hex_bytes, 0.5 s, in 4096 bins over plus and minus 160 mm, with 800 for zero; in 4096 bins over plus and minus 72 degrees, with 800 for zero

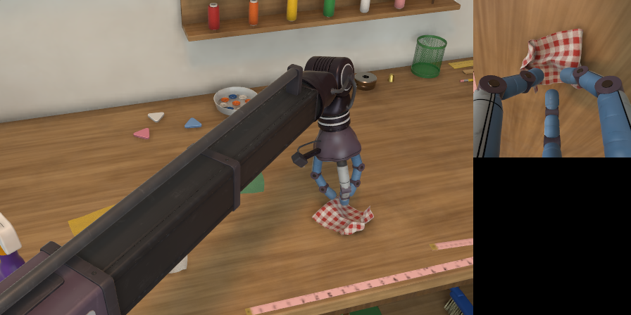R 208 717 828, 18 97 -17, -4 18 98, 23, tips 0 -20 146, 17 9 146, -16 9 147. Camera 1580, 0 60 80, 100 0 0

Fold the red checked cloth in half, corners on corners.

7D37D08407A982042FD5F800800800800800800800800800
